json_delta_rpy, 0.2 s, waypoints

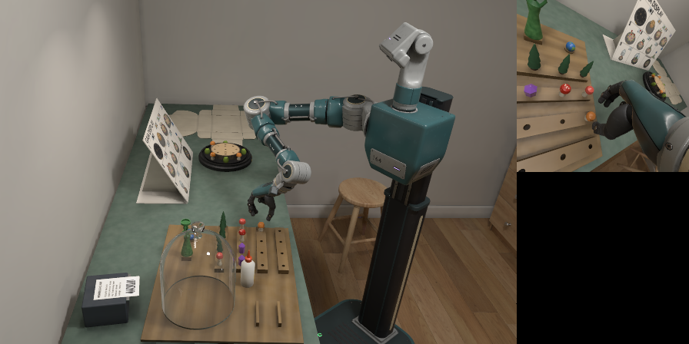R 393 -235 89, -1 -1 -100, 32 -95 0, 41, tips 15 19 124, 23 75 126, 6 74 125, -10 40 66, -22 39 59. Base. Camera 1236 729 965, -57 -67 -49, -78 62 6

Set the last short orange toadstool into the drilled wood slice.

{"arm": {"position": {"x": 2.8, "y": 5.6, "z": -7.4}, "rotation": {"roll": 0.5, "pitch": -0.4, "yaw": 1.3}, "thumb": {"thumb_x": -0.1, "thumb_y": 0.1, "thumb_z": 0.0}, "index": {"index_x": 0.0, "index_y": -0.1, "index_z": 0.0}, "middle": {"middle_x": 0.0, "middle_y": 0.1, "middle_z": 0.0}, "ring": {"ring_x": 0.0, "ring_y": -0.1, "ring_z": 0.0}, "little": {"little_x": 0.2, "little_y": 0.0, "little_z": 0.0}}}
